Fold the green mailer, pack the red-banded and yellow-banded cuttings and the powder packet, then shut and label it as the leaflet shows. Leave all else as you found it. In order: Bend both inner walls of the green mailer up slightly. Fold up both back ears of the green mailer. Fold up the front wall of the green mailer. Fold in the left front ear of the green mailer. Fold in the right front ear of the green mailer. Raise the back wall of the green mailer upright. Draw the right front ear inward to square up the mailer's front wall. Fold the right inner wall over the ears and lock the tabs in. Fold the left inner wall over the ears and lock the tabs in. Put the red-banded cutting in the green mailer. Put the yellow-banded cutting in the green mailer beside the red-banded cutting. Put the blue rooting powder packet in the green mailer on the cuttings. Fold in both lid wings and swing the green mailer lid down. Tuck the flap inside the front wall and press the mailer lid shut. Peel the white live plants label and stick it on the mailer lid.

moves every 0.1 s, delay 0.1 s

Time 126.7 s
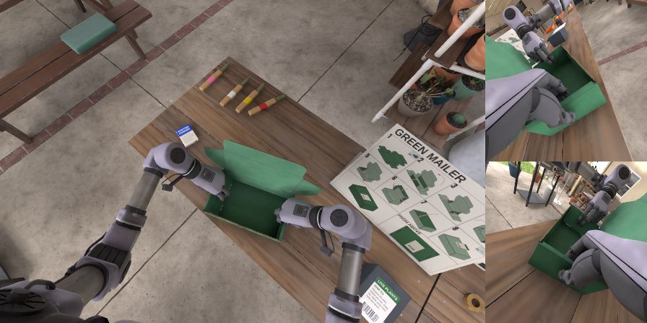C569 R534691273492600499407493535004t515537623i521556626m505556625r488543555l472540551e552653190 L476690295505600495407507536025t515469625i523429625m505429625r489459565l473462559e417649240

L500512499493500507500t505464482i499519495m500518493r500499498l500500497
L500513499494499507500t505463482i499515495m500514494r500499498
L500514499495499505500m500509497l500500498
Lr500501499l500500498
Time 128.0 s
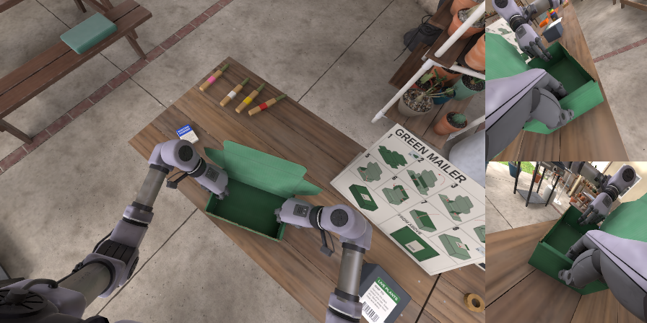C569 R534691273492600499407493535003t515537623i521555626m505556625r488543555l472540551e553653190 L475691295497600493407499538006t515464623i521442622m505443621r488455558l473461552e421650242

L498502498500498495500l500499499
Lt505469484i499511496m500509496r500501499
Lm500510495
hold
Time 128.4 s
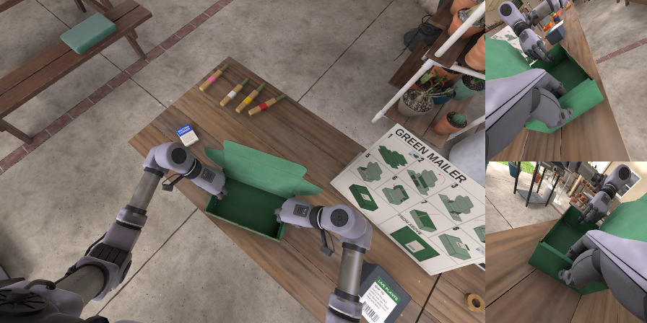C569 R534691273492600499407493535004t515537623i521555626m505556625r488543555l472540551e553653190 L475691295503600496407504537006t515462622i522441623m505441622r488455557l472460551e417649240

hold
hold
L501506499497499503500t505472486i499510496m500509496
L502511499494499507500t504475489i499508497m500507497
L502514499495499507500t504478490i500506497m500506497r500501499
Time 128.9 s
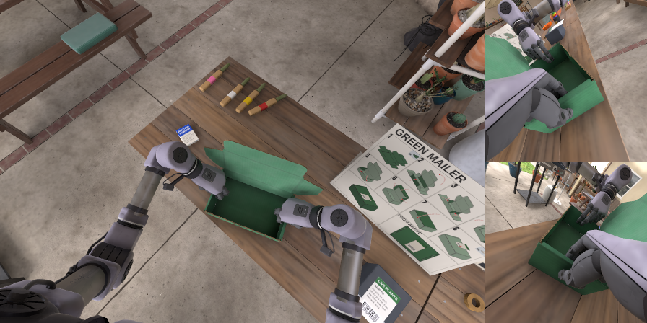C569 R534691273492600499407493535004t515537623i521555626m505556625r488543555l472540551e553653190 L475691295500600494407502537006t515462622i522441623m505442622r488456556l472460550e418649241

L501517499496499505500t504478491i500504499m500503499
L501519499t503479491i500502499m500501499
L500519499t503480492
L499519499t503480492
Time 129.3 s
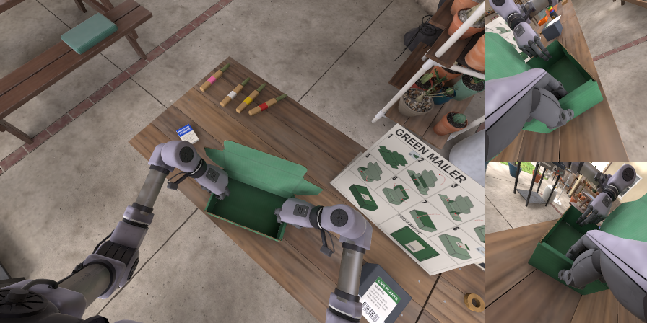C569 R534691273492600500407493535004t515537624i521555626m505556625r488543555l472540551e553653190 L475691295495600494407497538006t515464623i521443622m505443621r488457554l472460550e421650242

Lt502480493i500501500m500500501
Lt502481493
Li500501500m500500501
Li500501500
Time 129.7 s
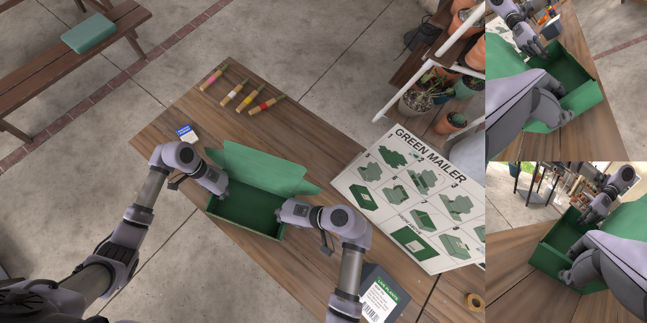C569 R534691273492600500407493535003t515537623i521555626m505556625r488543555l472540551e553653190 L476692295494600495407497538008t515465623i521442623m505442622r488457553l472460550e421650241

hold
hold
hold
L498512498494498498500t503476491i500503499m500502499
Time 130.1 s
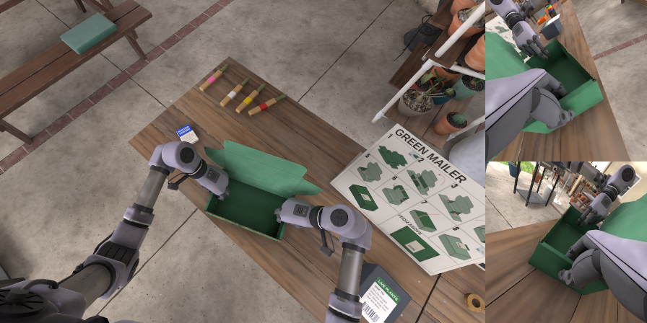C569 R534691273492600500407493535004t515537623i521555626m505556625r488543555l472540551e553653190 L476692296494600495407496538008t515465623i521442623m505442622r488457553l472460550e422650241

L497507497496498496500t505467483i499508496m500507496r500500503
L497504497497498495500t505465482i499509496m500508496
L498501496498498495500t505463481i499512495m500511495
Li499511496r500501500
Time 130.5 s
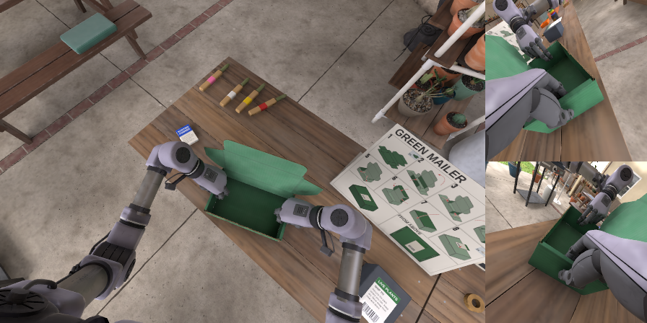C569 R534691273492600500407493535004t515537623i521555626m505556625r488543555l472540551e553653190 L475691296499600496407501537005t515463623i521443622m505444621r488456556l472460550e419650241

Lt505464481
L499502499
hold
hold
L500506499497499502500t505465482m500508497
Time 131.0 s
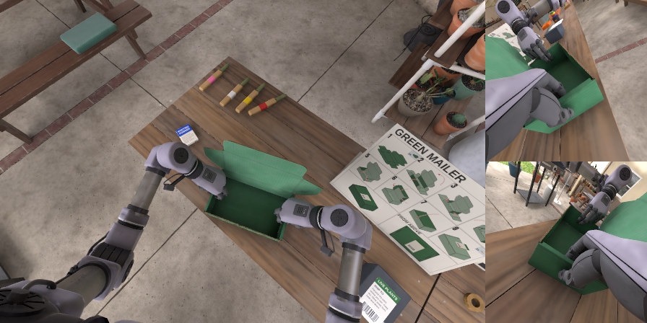C569 R535691273492600500407493535004t515537623i521555626m505556625r488543555l472540551e553653190 L475691295500600495407502537004t515463623i521444622m505444621r488456556l472460550e418649241

L501509500495499504500t504467483i499509497m500507497
L501512500495498504500i499508497
L500515500495498504500t505467484
L500516500
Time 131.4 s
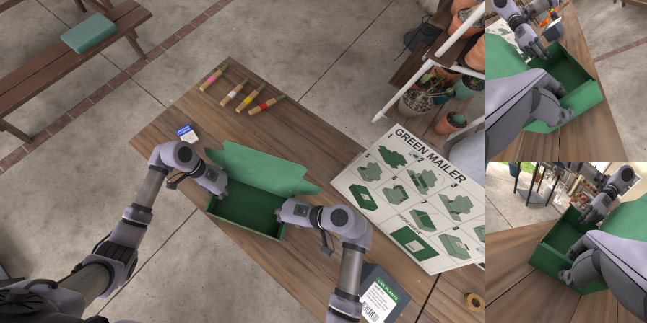C569 R535691273492600500407493535004t515537623i521555626m505556625r488543555l472540551e553652190 L475692295496600493407498537004t515463624i521445622m505445621r488457555l472460550e421650242

L499517500t504468484
Rt506526489i499483493m500488494
Lm500505497
Lt504468485
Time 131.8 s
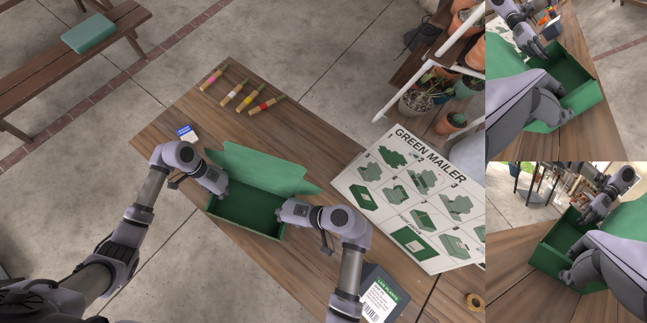C569 R535691273492600500407493535004t515537624i521555626m505556625r488543555l472540551e553652190 L475692295494600493407497538004t515464624i521445622m505445621r488457554l472460550e422650242

Lm500505498
Lt504470487i500506498m500504499
Lt503473488i500504498m500503499
L499515500t502480492i500503499m500502499r500500501
L498515500t501493498i500501500m500501500
Lt500501500i500500501m500499500
Li500499500
Lr500500501
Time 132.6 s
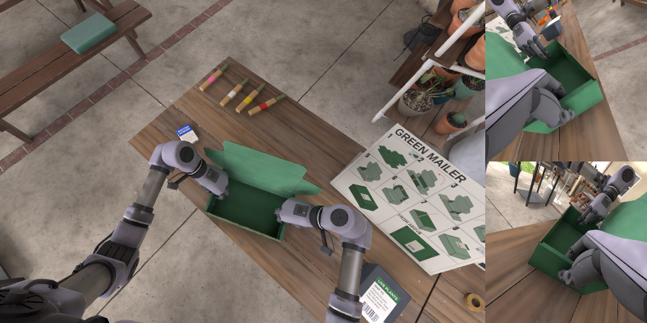C569 R535691273492600500407493535004t515537624i521555626m505556625r488543555l472540551e553653191 L476692295495600493407497538007t515466624i521444623m505445621r488457553l472460550e422650242

Lt500498499i500498499m500498500
Lt500499499i500498500m500498500
Lt500503499i501493501m500493501r500500504l500501501
L494512501t500509499i501488502m500489502r500502509l500501504
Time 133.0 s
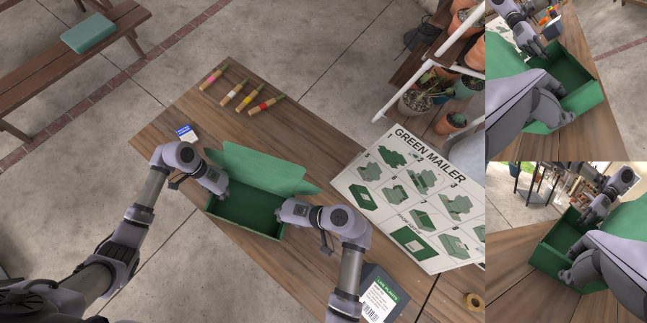C569 R534691273492600500407493535004t515537624i521555626m505556625r488543555l472540551e552653191 L476692295495600493407498537011t515469624i521443622m505443621r488457552l472460550e422650242

Lt500509500i501489502m500489503r500502510l501503505
L494511501496498501500t500506501r500501515l501502506
L496503499498499499500t500501501m500497502l500501505
L497495498499499498500i500499501r500501513
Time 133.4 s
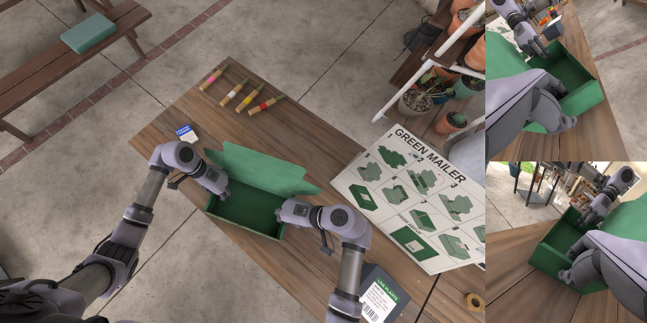C569 R534691273492600500407493535004t515537624i521555626m505556625r488543555l472540551e552653190 L476692296495600494407498537031t515477624i522431624m505431624r488458555l473463555e421650242

L500497496r500500513l500500502
L501499498r500499510
L501500499499500500500r500499507
L500502499r500498506
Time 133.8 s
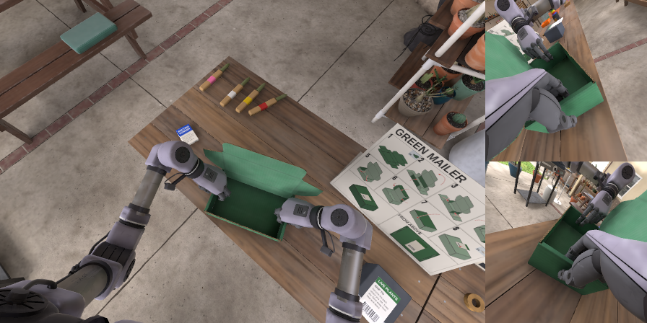C569 R535691273492600499407493535004t515537624i521555626m505556625r488543555l472540551e553652190 L475690295497600494407500536031t515477624i523430625m505430625r489460570l473463559e419649241

Lr500500504
Rt503520492i499487495m500491496 Lr500500503
Rt501507498i500496499m500497499 Lr500501502
Rt500499500i500501500m500501500 Lr500501501
Lr500501500
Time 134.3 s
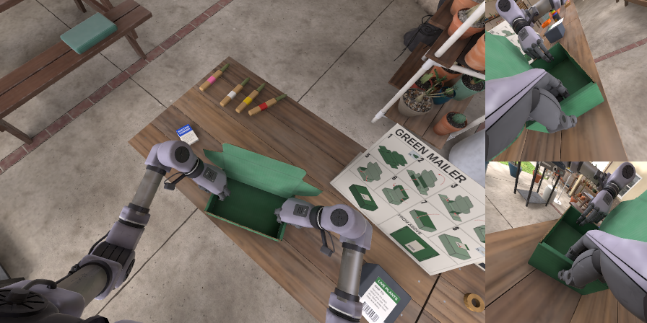C569 R535691273492600499407493535004t515536624i521556626m505556625r488543555l472540551e553653190 L475689295498600494407500536031t515477624i523430625m505430625r489460572l473463559e419649241

Rt500499500 Lr500499501
Ri500500499m500500499 Lr500499500
Rt500497500i500502500m500502500 Lr500499500
Rt500493500i501508499m500507500r500498503l500499502 Lr500499499
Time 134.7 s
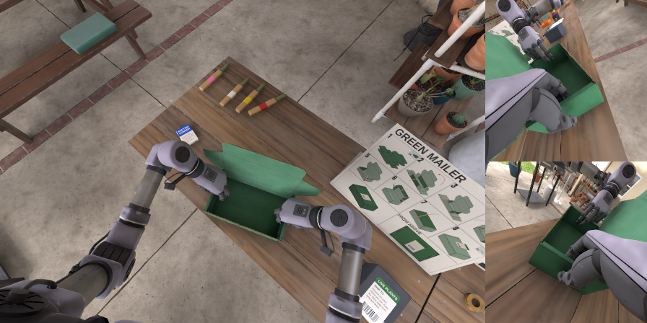C569 R535691273492600499407493535008t515535624i521558626m505558625r488543555l472540551e553653190 L475690295498600494407500536031t515477624i523430625m505430625r489460570l473463559e419649241

Rt500493500i501510499m500509500r500498504l500499504 Lr500499498
Rt500496500i501506499m500505499r500498509l500499504 Lr500499498
Ri500502500m500501500r500499509l500499505 Lr500499498
Ri500499500r500499508l500499504 Lr500500498
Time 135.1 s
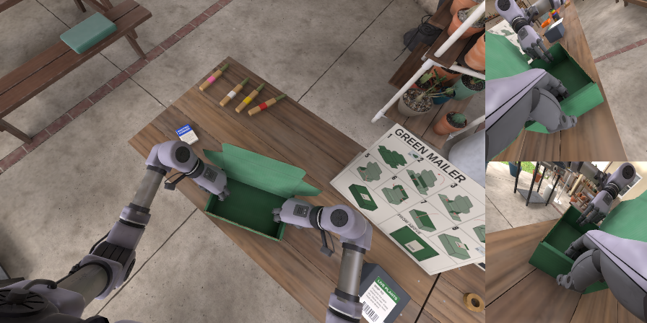C569 R535691273492600500407493535023t515528624i522566625m505566625r489540560l473539555e553653190 L475690295497600494407500536031t515477624i523430625m505430625r489459567l473463559e419649241

R499502499t500498500i500502500m500502500r500500507l500499503 Lt500501500i500499500m500498500
R498501499496499497500t500494500i501505500m500506500r500500508l500499502 L499500498500499500500t500505500i500495500m500495500r500501499
R496499499493499495500t500491500i501509500m500510500r500501508 L499500497500498500500t500506500i501494500m500494500r500501499
R495497500495499496500t500491500i501508500m500509500 L500497497r500501500
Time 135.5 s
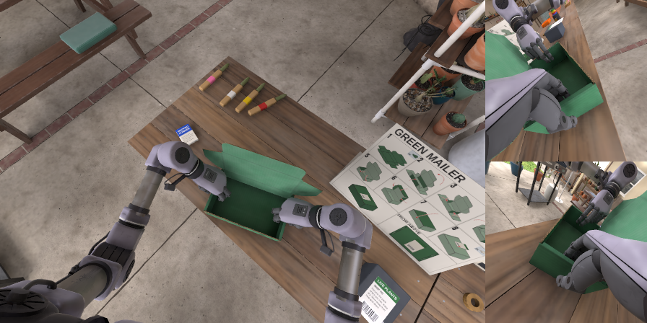C569 R535690272495600497406497535029t515525624i522569625m505569625r489539567l473538559e552653191 L475690294497600493406500535037t515479624i523427626m505427625r489459566l473463559e419650241

R496495500 L501493498
R498490500501500501500r500502502 L501489499500500498500m500499500
R499484500503500503500r500500497 L500484500501500495500
R501478499505500504500r500500495 L498478500502500493500
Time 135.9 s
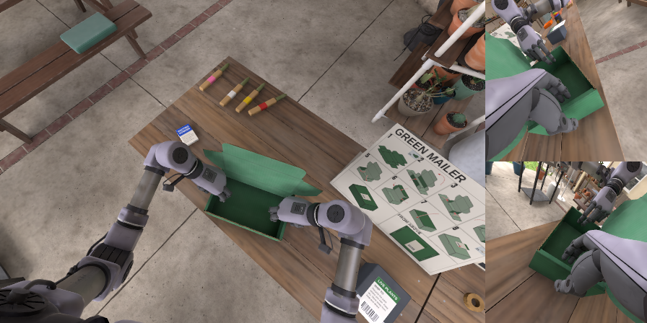C569 R533686272496600496406498535043t515518624i523576625m505576625r489541572l473538559e550653193 L475686294500600494406502534043t515482624i523424625m505424625r489460566l473463559e418649240

R502474498507500504500r500499495 L497474500503500493500
R502482498505500503500 L498482500502500495500
Rr500500498
R500500500r500500499
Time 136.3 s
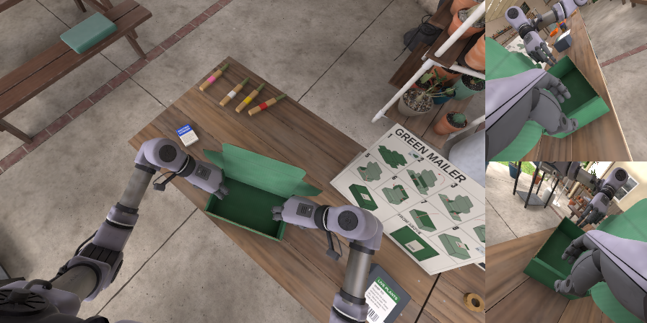C569 R534678272492600503406491534043t515518624i523576625m505576625r489540567l473538559e554652190 L475678294508600497407509535044t515482624i523424625m505424625r489460566l473463559e412648241

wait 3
R500500501
R500500502
hold
R500501500
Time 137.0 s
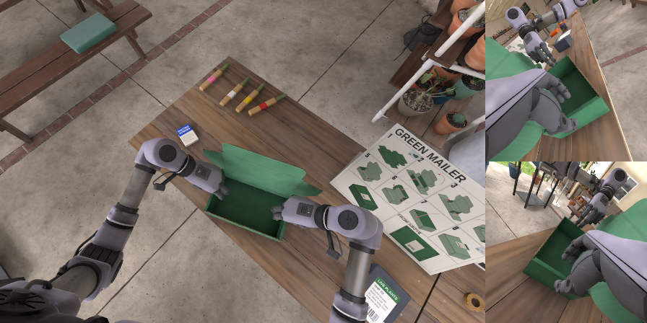C569 R534678272492600503406491534043t515518624i523576625m505576625r489540566l473538559e554652191 L475678294508600497407509535044t515482624i523424625m505424625r489460566l473463559e412648241

hold
hold
R499481496 L498481496
R501465491 L493465495t500498500i500502500m500502500
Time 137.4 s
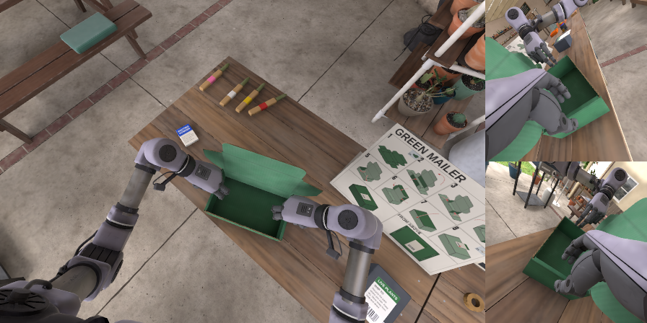C569 R534678272492600503406491534043t515518624i523576625m505576625r489540566l473538559e554652191 L475678294508600497407509535044t515482624i523424625m505424625r489460566l473463559e412648241

R520477484500499501500 L475476507500503502500t500496500
R541498476500498502500 L455496520499506504500t500491499i500504499m500504499r500500498l500499499
R553504473499498503500 L446501526498507504500t500499500i500501500m500501500r500500501l500500501
R556499475499499504500 L443497528498506504500t500502500r500500501l500500501
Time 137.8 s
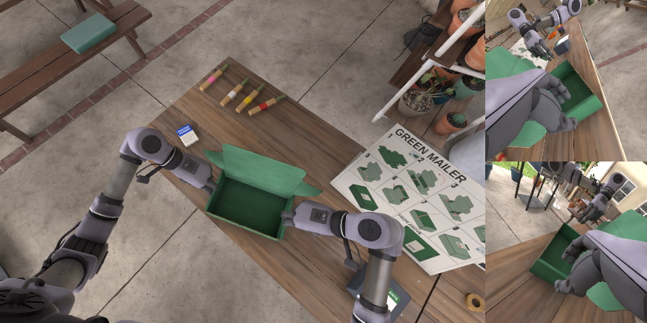C569 R542669266490599503406490533043t515518624i523576625m505576625r489540566l473538559e568649186 L464669297505600496408506538038t515479624i523426625m505426625r489460565l473463559e402642247

R556491478498501504500 L444492528499504503500
R555485481498503503500 L445488527500503503500
R554479486498504502500 L446484527
R553474491498506502500 L446480526501501502500
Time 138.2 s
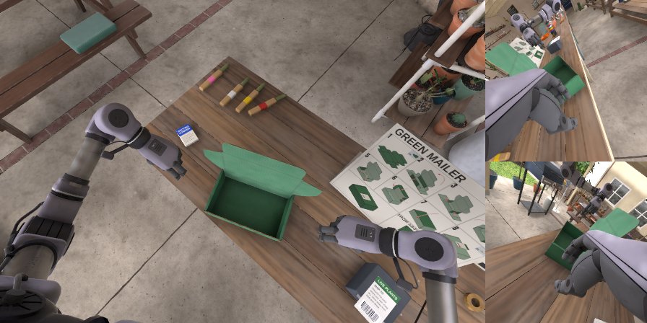C569 R566666256484599501407485534043t515518624i523576625m505576625r489540566l473538559e596633173 L440666308501600494411503544039t515480624i523426625m505426625r489460566l473463560e387630256

R552469495499507501500 L446476525502500501500
R548466500499507501500 L449473523503499501500
R546462505499508500500 L450469522504499500500
R544459510500509499500 L453468520504499500500
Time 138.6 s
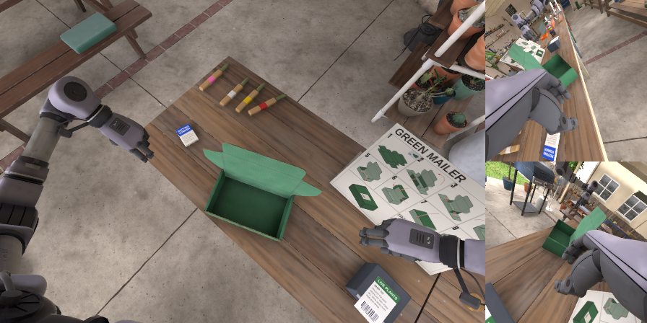C569 R588653253482598500411483543043t515518624i523576625m505576625r489540566l473538559e615609168 L417655319500600496410502544039t515480624i523426625m505426625r489460566l473463560e376616261

R540458514500510498500 L471480511
R537458518501510498500 L491494503
R534456521502510497500
R530457523502509496500
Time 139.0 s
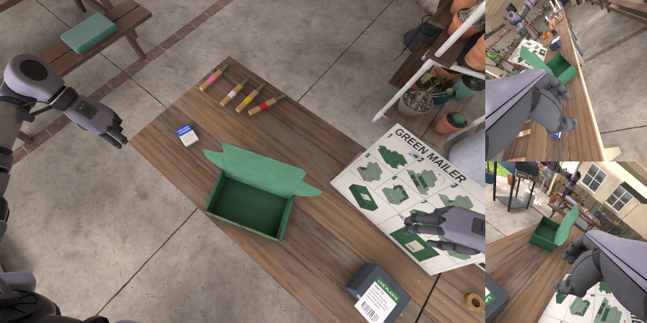C569 R605634259484599503418485555043t515518624i523576625m505576625r489540566l473538559e625585170 L404646324501600500410501544039t515481624i523426625m505426625r489460566l473463560e371607263

R517474516501505498500
hold
hold
hold
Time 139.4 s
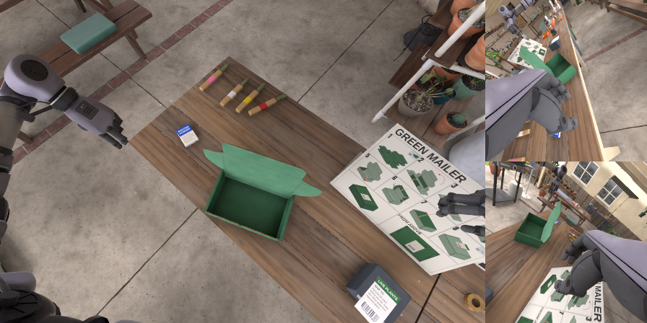C569 R613622266487599506422486562043t515518624i523576625m505576625r489540566l473538559e625590175 L404646324500600500410500544039t515481624i523426625m505426625r489460566l473463560e371607263

R500500500 B501499499
R500500500 B507498490
B517495474
B529491456
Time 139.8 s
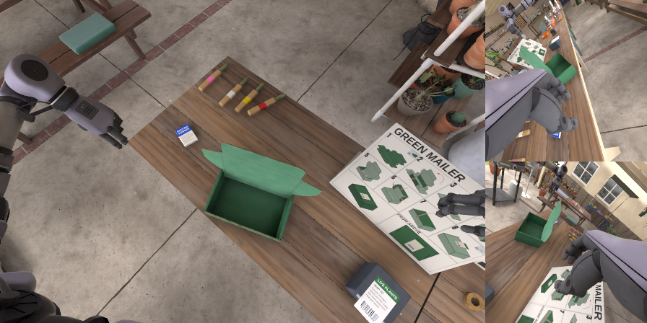C569 R613623266487599506422486561043t515518624i523576625m505576625r489540566l473538559e625590175 L404647324500600500410500544039t515481624i523426625m505426625r489460566l473463560e371607263

B537487443
B541486438
B540487440
B535488447
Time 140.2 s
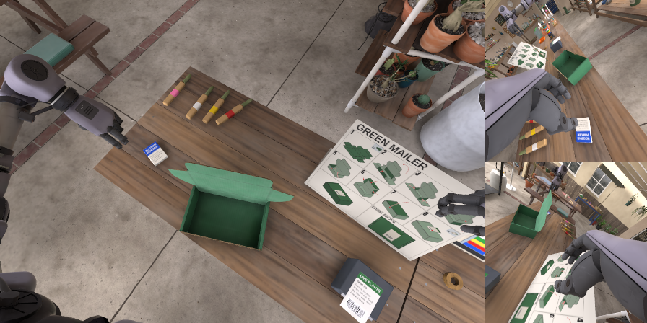C569 R613622266487599506422486562043t515518624i523576625m505576625r489540566l473538559e625590175 L404647324500600500410500544039t515481624i523426625m505426625r489460566l473463560e371607263

B524492463
B513496480
B507499489
B512500482
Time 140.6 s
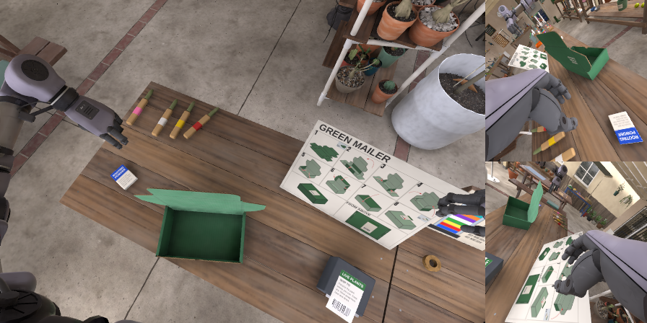C569 R614622266487599506422486561043t515518624i523576625m505576625r489540566l473538559e625590175 L404647324500600500410500544039t515481624i523426625m505426625r489460566l473463560e371607263

B524500464
B536499448
B542498440
B542498440
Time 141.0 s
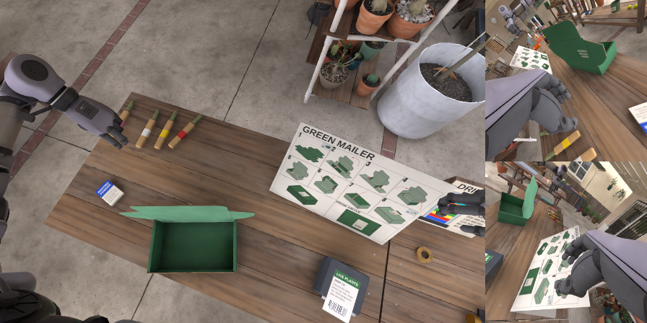C569 R613623266487599506422486562043t515518624i523576625m505576625r489540566l473538559e625590175 L404647324500600500410500544039t515481624i523426625m505426625r489460566l473463560e371607263

B538498445
B530499456
B519500473
B507500489
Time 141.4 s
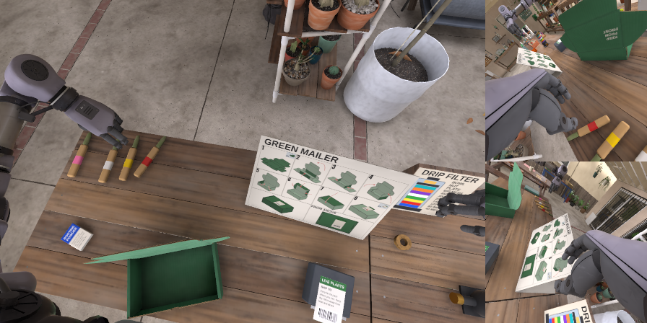C569 R614622266487599506422486561043t515518624i523576625m505576625r489540566l473538559e625590175 L404647325500600500410500544039t515481624i523426625m505426625r489460566l473463560e371607263

hold
hold
hold
hold
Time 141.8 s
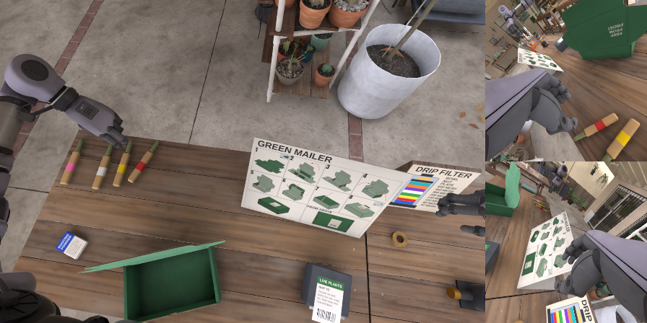C569 R613623266487599506422486561043t515518624i523576625m505576625r489540566l473538559e625590175 L404647324500600500410500544039t515481624i523426625m505426625r489460566l473463560e371607263

hold
L499524502
L499548503500499500500
L501558499
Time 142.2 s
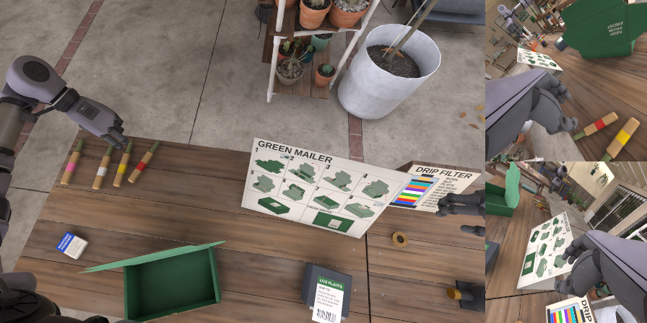C569 R613623266487599506422486561043t515518624i523576625m505576625r489540566l473538559e625590175 L403651325500600500410500544039t515481624i523426625m505426625r489460566l473463560e372609263

L501555497
L500533498
L500510500
hold
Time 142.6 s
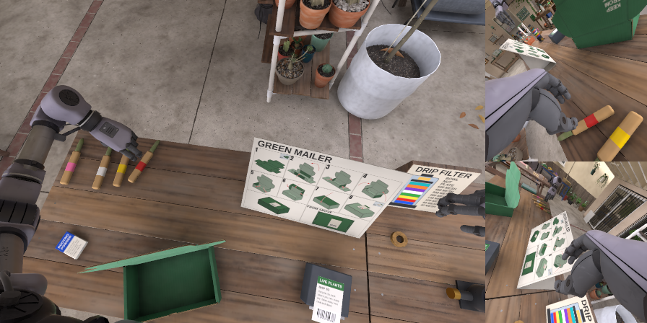C569 R613622266487599506422486561043t515518624i523576625m505576625r489540566l473538559e625590175 L404672324500600499410501543039t515481624i523426625m505426625r489460566l473463560e378618262

hold
hold
hold
hold
L499499500
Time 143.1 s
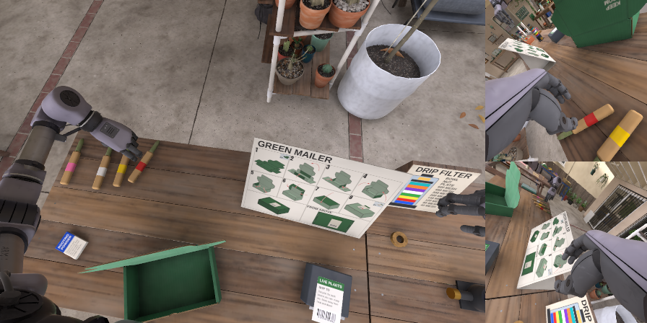C569 R613623266487599506422486561043t515518624i523576625m505576625r489540566l473538559e625590175 L404672324500600500410500543039t515481624i523426625m505426625r489460566l473463560e378618261

hold
hold
hold
L500516501
L499532502
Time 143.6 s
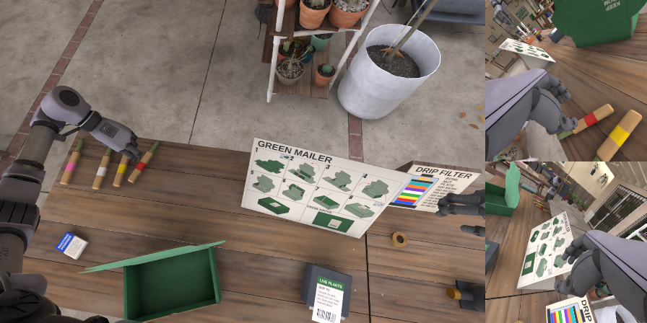C569 R613623266487599506422486561043t515518624i523576625m505576625r489540566l473538559e625590175 L403672324500600500410500543039t515481624i523426625m505426625r489460566l473463560e378618261

L499539502
L498538503
L499540502
L500538500
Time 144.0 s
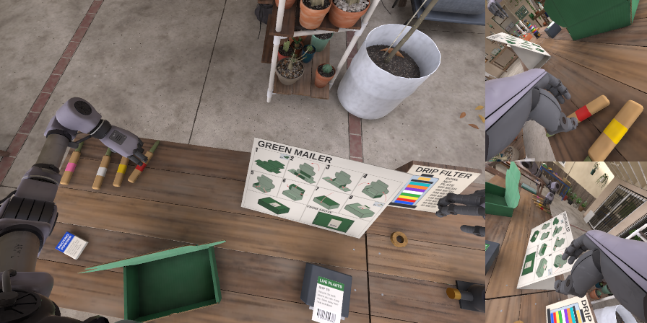C569 R613623266487599506422486561043t515518624i523576625m505576625r489540566l473538559e625590175 L403687325500600500410501543039t515481624i523426625m505426625r489460566l473463560e385623264

L500527500
L500515500
hold
L500501500
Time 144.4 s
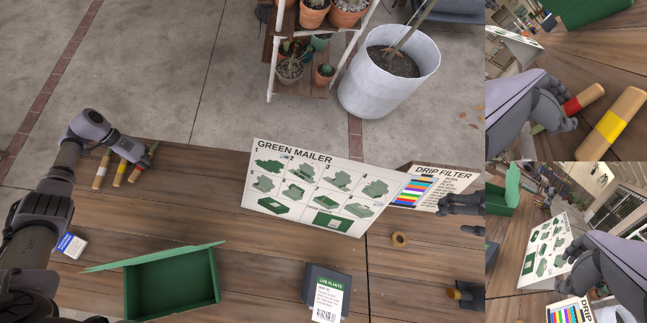C569 R613623266487599506422486561043t515518624i523576625m505576625r489540566l473538559e625590175 L403699325500600500410500543039t515481624i523426625m505426625r489460566l473463560e390626267

Lt500498500i500502500m500501500
Lt500495500i499505500m500505500
hold
Lt500495500i499505500m500505500
Lt500496500i499506500m500505500
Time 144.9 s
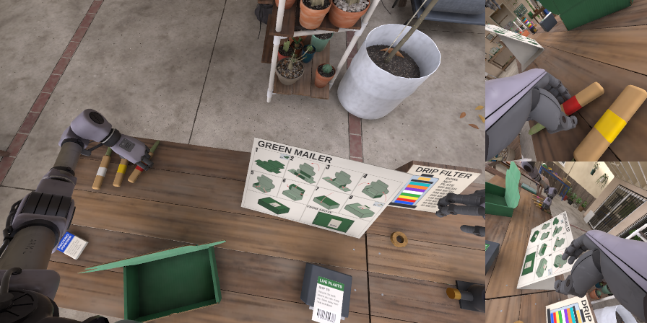C569 R613623266487599506422486561043t515518624i523576625m505576625r489540566l473538559e625590175 L403699325500600500410500543032t515477624i523430625m505430625r489460566l473463560e391626267

Lt500496500m500505500
Lt500496500i499506500m500505500
Lt500501500i500501500m500505500
Lt500497499i500503499m500501499r500500499l500500499
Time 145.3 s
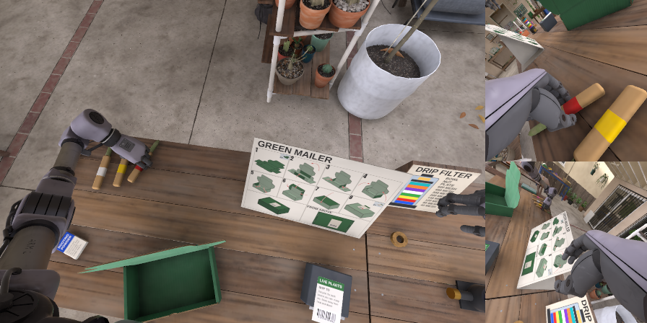C569 R613623266487599506422486561043t515518624i523576625m505576625r489540566l473538559e625590175 L403699325500600500410500543024t515474625i522435626m505435625r489460566l473463560e391626267

Lt501491498i500504499m500502499r500500498l500500498
Lt501486497i500506498m500503498r500500497l500500497
Lr500500497
Li499507498m500505498r500500497l500500497
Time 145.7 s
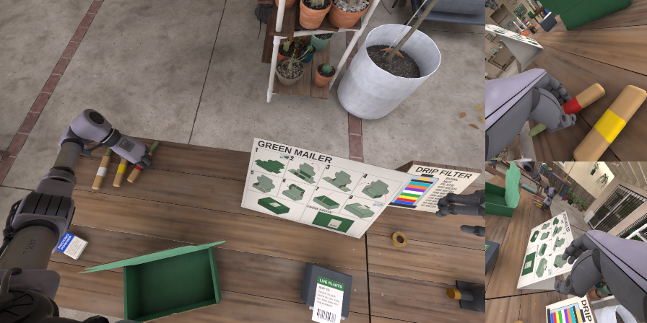C569 R613623266487599506422486561043t515518624i523576625m505576625r489540566l473538559e625590175 L403699325500600500410500543022t515473624i522436626m505436625r489460565l473463558e391626267

Lm500506498r500500497
Lr500500497l500500498
Lr500500497l500500498
hold
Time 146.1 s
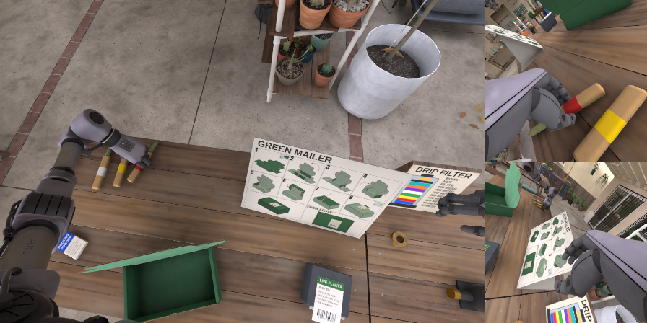C569 R613623266487599506422486561043t515518624i523576625m505576625r489540566l473538559e625590175 L403699325500600500410500543022t515473624i522436625m505436625r489460561l473463555e391626267

L500498500m500505498r500499497l500499498
L500488500
L500476500
L499463500r500499499l500499498
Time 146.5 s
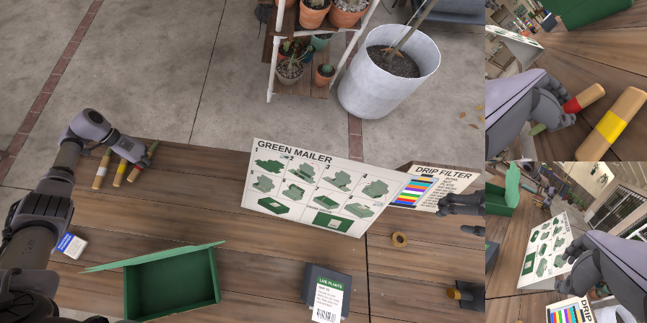C569 R613623266487599506422486561043t515518624i523576625m505576625r489540566l473538559e625590175 L403697325500600500410500543022t515473624i522436625m505436625r488459557l473462553e389626266

L500455500
L499451501
L501451502500499500500r500499499l500499499
L510456513501491502500
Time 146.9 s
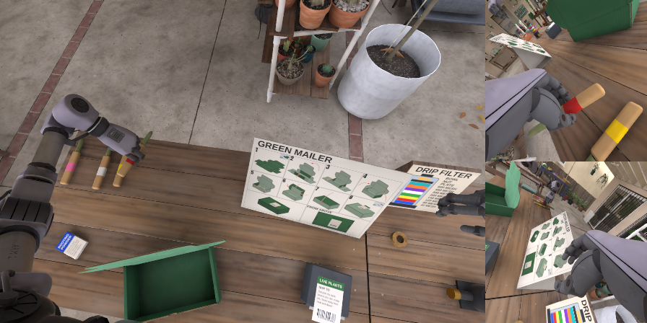C569 R613623266487599506422486561043t515518624i523576625m505576625r489540566l473538559e625590175 L403679325500600500410500543022t515473624i522436625m505436625r488458557l472461551e381620263

L521459523503481505500
L527459527504476504500
L528458524503476502500
L529456521503476500500
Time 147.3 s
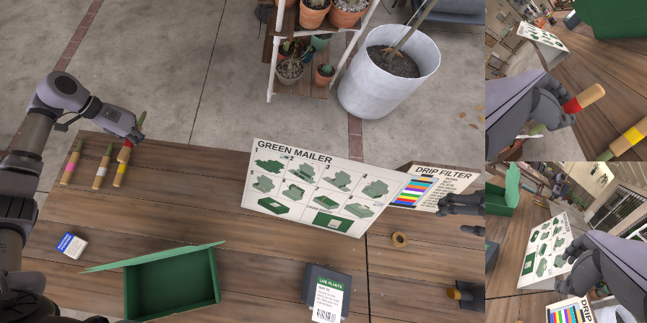C569 R613623266487599506422486561043t515518624i523576625m505576625r489540566l473538559e625590175 L410660334494600503402493521022t515473624i522436625m505436625r488457556l472460550e378615264

L531455519504476497500
L531456514503477494500
L532455510502478493500
L533454506502479491500
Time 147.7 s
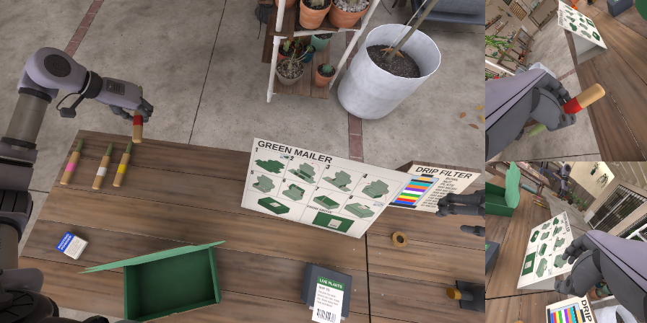C569 R613623266487599506422486561043t515518624i523576625m505576625r489540566l473538559e625590175 L423641342495600506401496486022t515473624i522436625m505436625r488457556l472460550e377612267

L533454503501480489500
L533455499500482487500
L531458497500485487500
L519474497500491491500
